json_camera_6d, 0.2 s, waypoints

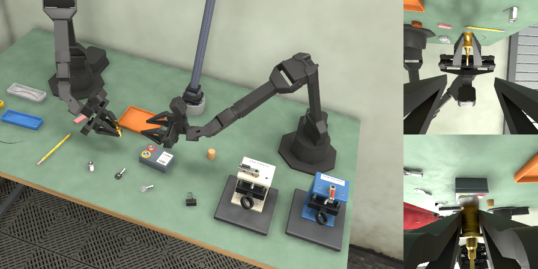R -278 -10 1406, 79 56 25, 26 -68 69, 17. L -175 -26 1345, -96 -7 25, -24 66 -71, 50. Camera 1106, 9 -70 -71
{"right": {"position": [-0.278, -0.010, 1.406], "rotation": [-0.555, 0.476, 0.682, 0.263, -0.678, 0.687], "gripper": 0.017}, "left": {"position": [-0.175, -0.026, 1.345], "rotation": [0.115, 0.750, 0.652, -0.238, 0.658, -0.714], "gripper": 0.050}}

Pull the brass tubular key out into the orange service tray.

{"right": {"position": [-0.243, -0.025, 1.396], "rotation": [-0.457, 0.506, 0.732, 0.321, -0.674, 0.666], "gripper": 0.007}, "left": {"position": [-0.189, -0.031, 1.353], "rotation": [0.058, 0.774, 0.630, -0.285, 0.618, -0.733], "gripper": 0.050}}
